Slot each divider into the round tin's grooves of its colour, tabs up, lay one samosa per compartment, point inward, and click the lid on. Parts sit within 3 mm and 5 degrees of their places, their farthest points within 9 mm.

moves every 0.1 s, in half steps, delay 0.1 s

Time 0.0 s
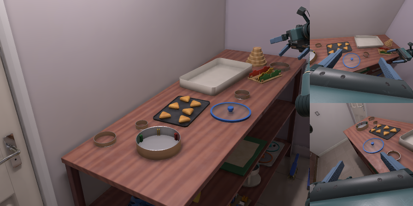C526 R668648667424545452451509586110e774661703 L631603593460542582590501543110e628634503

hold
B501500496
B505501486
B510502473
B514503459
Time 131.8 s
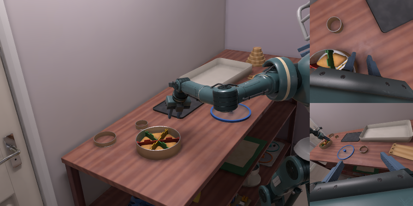C526 R687648679413545519526509596110e788660630 L513694604478591536596514524033e556631517

L508498563521468505497
L510498563523468504500e480518526
L508498563523468504497
L508498563523468504500
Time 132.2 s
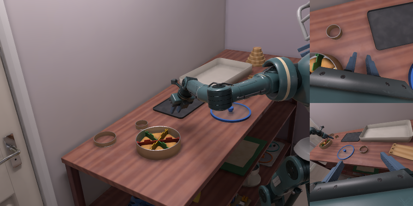C526 R687648679413545519526509596110e788660630 L515694618466584543587511548027e552633523

L510498563521468505500
L508500562521468505500
L507512558521470505500
L506524550519474503500
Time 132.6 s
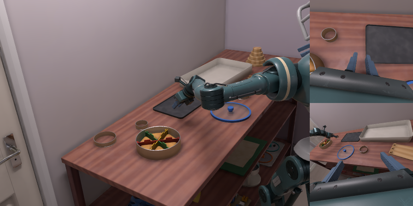C526 R687648679413545519526509596110e788660630 L517694631453576545574505568024e546636533

L505534532512484502500
L502540512504492501500
L500528500
hold
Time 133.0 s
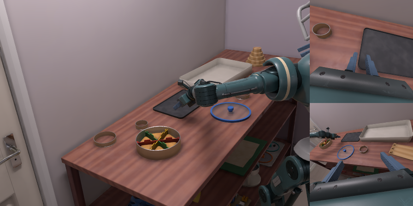C526 R687648679413545519526509596110e788660630 L518700638446571545564500577024e542637542

hold
hold
hold
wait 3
L494514503495500493500
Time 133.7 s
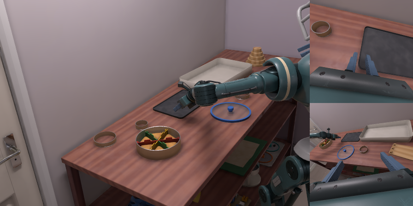C526 R687648679413545519526509596110e788660630 L518702638446571545564500577024e542637542

L489528508490500485500
L487536510490500485500
L491536508492500491500
L496534503495500495500
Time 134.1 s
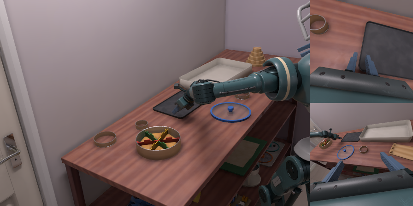C526 R687648679413545519526509596110e788660630 L516707639452578540564500577024e541637546

L500528500
L500516500
L500504500
hold
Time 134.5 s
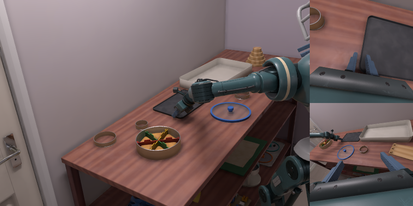C526 R687648679413545519526509596110e788660630 L516712639453579539564500577024e540638549

L500500500500500500497
hold
L500500500500500500497
hold
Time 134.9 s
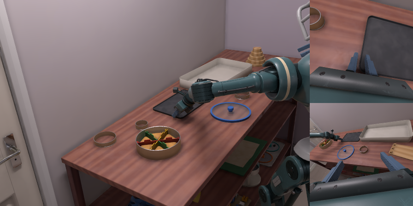C526 R687648679413545519526509596110e788660630 L516712639453579539564500577020e540638549

L500500500500500500497
hold
L500500500500500500497
hold
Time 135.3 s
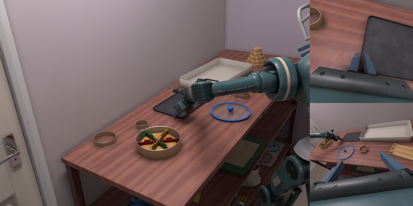C526 R687648679413545519526509596110e788660630 L516712639453579539564500577014e540638549

L500500500500500500497
hold
L500500500500500500497
hold
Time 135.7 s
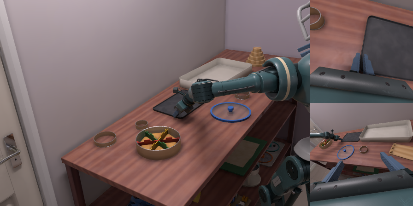C526 R687648679413545519526509596110e788660630 L516712639453579539564500577006e540638549

L500500500500500500497
hold
hold
hold
L501500484500496500500
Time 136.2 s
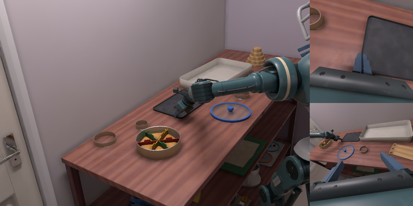C526 R687648679413545519526509596110e788660630 L516712639453579539564500577002e540638549

L503500467500494500507
L505500457500492500500e510500464
L507500456500492500500e510500462
L507500454500494500500e512498462
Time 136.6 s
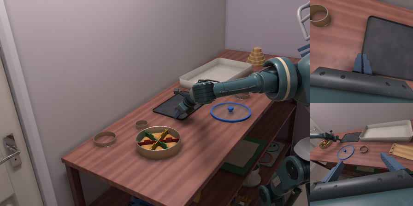C526 R687648679413545519526509596110e788660630 L516712634451579537561500579003e542637545

L505500455500494500500e512496462
L506500452500492500500
L507500454500492500500
L505500459500494500500
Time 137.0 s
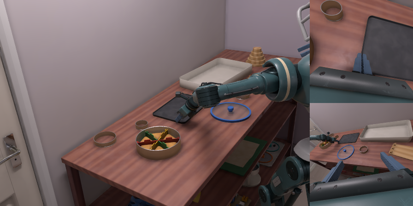C526 R687648679413545519526509596110e788660630 L518712624450579535557500582003e544637537

L504500463500494500500
L502500477
hold
hold
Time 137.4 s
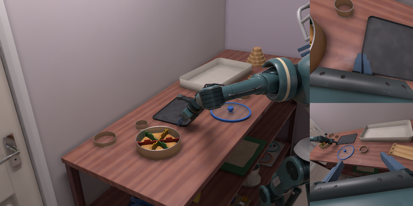C526 R687648679413545519526509596110e788660630 L518712617448579533553500585003e547635531

L500500500500500500519
hold
hold
hold
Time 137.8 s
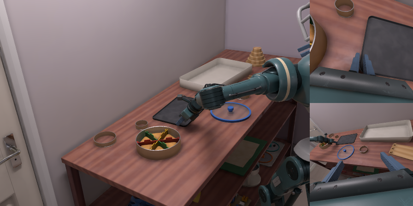C526 R687648679413545519526509596110e788660630 L518712617448579533553500585017e547635531

hold
hold
L500496500
L500480500
L500460500
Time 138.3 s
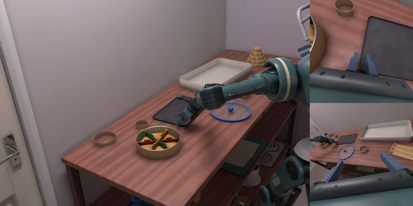C526 R687648679413545519526509596110e788660630 L518711617448579533553500585022e547635531

L500438500
L504426501500502500533
L519436507500512500500e516500471
L535454515502524502500
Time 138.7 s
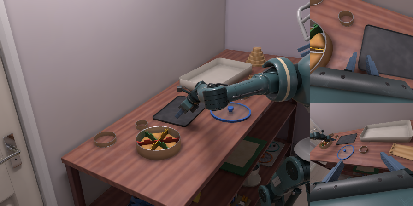C526 R687648679413545519526509596110e788660630 L519698617449579534555500584031e549634527

L546476521504534501500
L550492522504536501500
L552500520504536501500
L554500520504538499500
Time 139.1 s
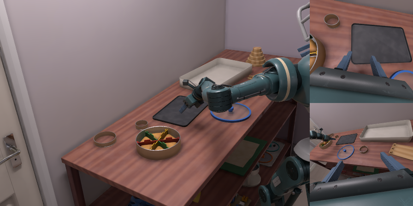C526 R687648679413545519526509596110e788660630 L529694621457577547573498569055e552633522

L554500520504538499500
L554500522504538501500
L554500522504538501500
L554500520502538500500
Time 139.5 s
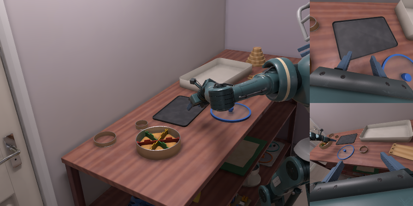C526 R687648679413545519526509596110e788660630 L540694625472575559589497546055e554631520

L554500520502538500500e498494502
L556500519504536501500e497494507
L556500519504536501500e494490511
L555500517504538501500e492482515
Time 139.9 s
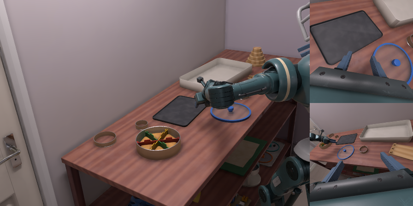C526 R687648679413545519526509596110e788660631 L552694629488574567598497520055e554630521

L554500518504538499500e491486518
L553500516504538499500
L554498518504538501500
L555500515504538501500
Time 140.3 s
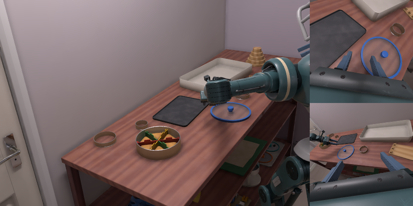C526 R687648679413545519526509596110e788660630 L563693632507572569600497493055e552626524

L557500515504538501500
L557500515504538501500
L555500515502538502500
L555500515502538500500
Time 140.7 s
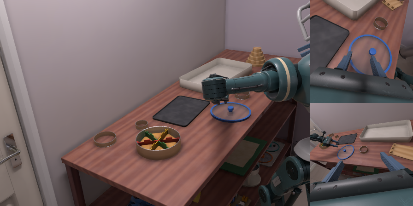C526 R687648679413545519526509596110e788660630 L575693636526570567594498466055e549626530

L555506513504536499500
L551514512504534501500
L534528509502524502500
L519536505500514500500
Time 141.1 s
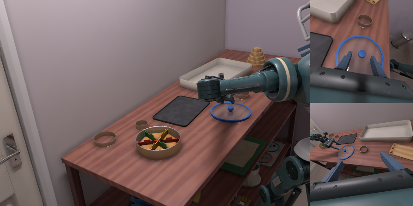C526 R687648679413545519526509596110e788660630 L586695638541568560583500444055e545630537

L508526501
hold
hold
hold
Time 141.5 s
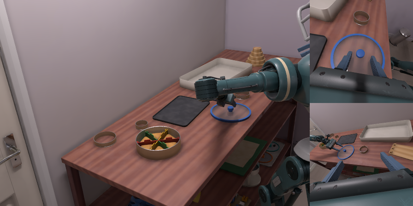C526 R687648679413545519526509596110e788660630 L588700638544568558580499441055e543632541

hold
L506510513502500500490
L514522524
L516532526
L514532522
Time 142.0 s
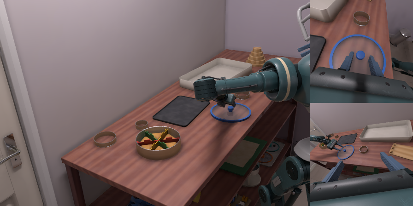C526 R687648679413545519526509596110e788660630 L589702641544568559580500441045e542633544

L511532516
L510528513
L505518507
hold
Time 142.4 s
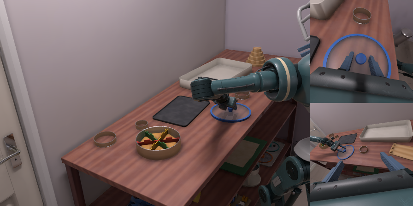C526 R687648679413545519526509596110e788660630 L592708645544568559581500441045e540636551

hold
L500500500500500500460
L500500500500500500460
L500500500500500500460
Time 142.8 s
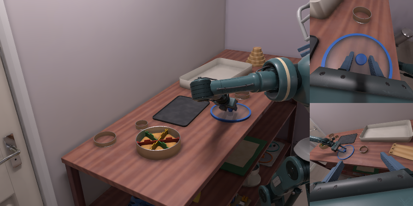C526 R687648679413545519526509596110e788660630 L592709645544568559580500441039e540637552

L500500500500500500465
hold
hold
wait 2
L500478500
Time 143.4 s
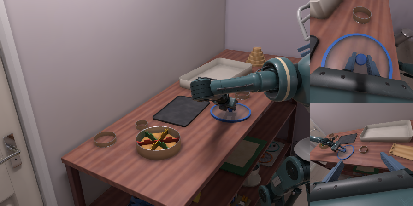C526 R687648679413545519526509596110e788660630 L592709645544568559580500441030e540637552

L500452500
L498420498
L489406492500498500500e515484453
L461424472500494500500e523480429
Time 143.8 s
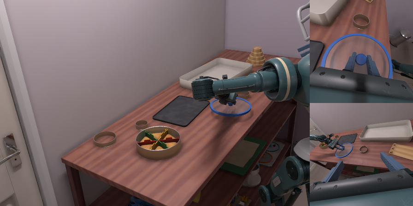C526 R687648679413545519526509596110e788660630 L591697645544568559581500441030e541634548

L433454452500490500500e534482411
L415478439502488500500
L410494434500486500500
L408500434500486500500
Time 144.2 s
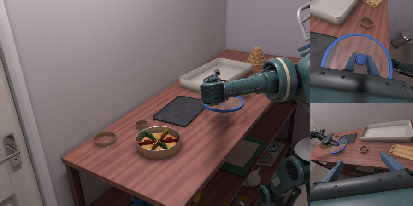C526 R687648679413545519526509596110e788660630 L577689634539568562585500447030e547631531

L410502434500486500500
L408500434500486500500e547512438
L408500434498486500500e541516451
L408500434498486500500
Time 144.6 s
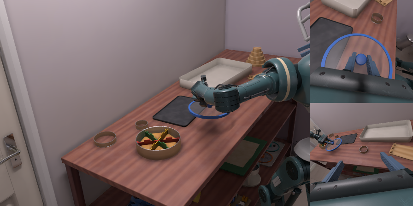C526 R687648679413545519526509596110e788660630 L558689621533568566590500456030e558631516

L410500434500486500500
L408500432500486502500
L410500434500486500500
L410500434500486500500
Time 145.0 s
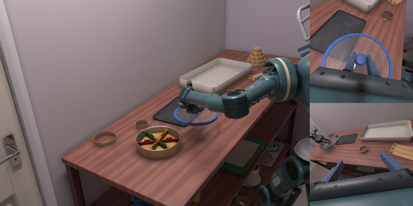C526 R687648679413545519526509596110e788660630 L538689607526568569594500465030e564633509

L410500434500486500500e507518493
L408500432498484500500
L408500434498484500500
L411500435500486500500
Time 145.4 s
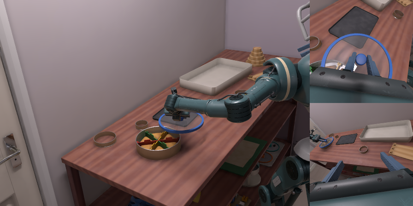C526 R687648679413545519526509596110e788660630 L519689593518568571597499475030e566636507

L411498435500486502500
L411500435500486502500
L417500438500486500500
L438512455500490500500
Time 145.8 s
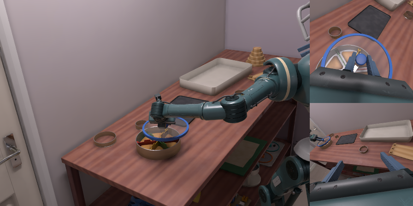C526 R687648679413545519526509596110e788660630 L500689579511568573599500485030e563638510

L463520474498494500500
L486516488
hold
L500500500
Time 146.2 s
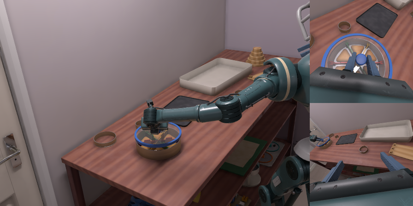C526 R687648679413545519526509596110e788660630 L493692574509568572599500489030e559640514

hold
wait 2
L500508500
L500518500
L498520502
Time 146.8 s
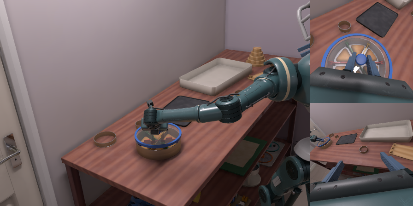C526 R687648679413545519526509596110e788660630 L493693574508569572599500489030e559640514

L500518500
L500516500
L500516500
hold
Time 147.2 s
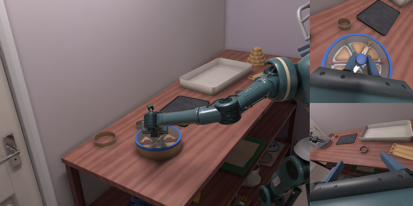C526 R687648679413545519526509596110e788660630 L493697574508568573599500489030e559642514

hold
hold
L502512500
L502520500
L502530500
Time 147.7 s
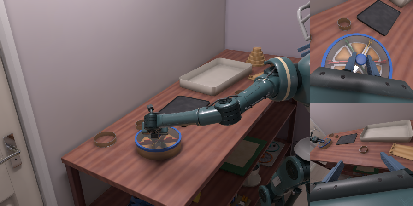C526 R687648679413545519526509596110e788660630 L493698575508568573599501489030e559643515

L502536500e500520502
L502536500
hold
hold
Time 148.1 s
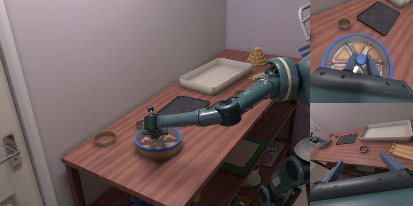C526 R688648679412544519526509596110e788660630 L493698574508567574599501489030e558645515

L502534500
L502524500
L502512500
L502506500
L502504500
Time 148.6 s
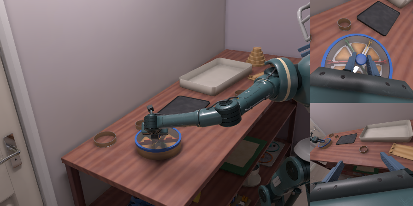C526 R687648679413545519526509596110e788660630 L493698574508567574599501489030e559644515

L502502500
L502500500
hold
hold
L502502500
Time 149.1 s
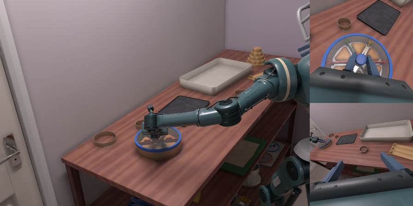C526 R687648679413545519526509596110e788660631 L493698574508568573599500489030e559644514

L502504500498500498520
hold
hold
L500502502500500500500
L500498500500500500520
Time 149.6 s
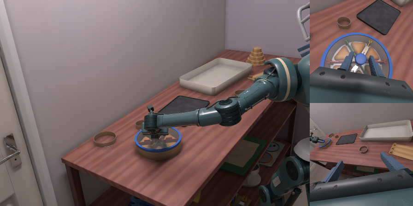C526 R687648679413545519526509596110e788660631 L493698574508568572599500489050e559644514

L498486490
L497472480
L497460466
L495454456
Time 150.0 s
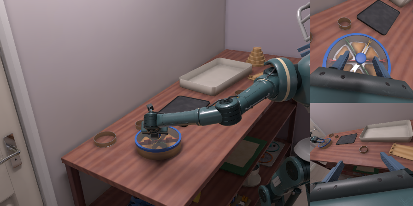C526 R687648679413545519526509596110e788660631 L493696573508568572599500489070e559642514

L495446444
L494444440
L496454450
L497470466
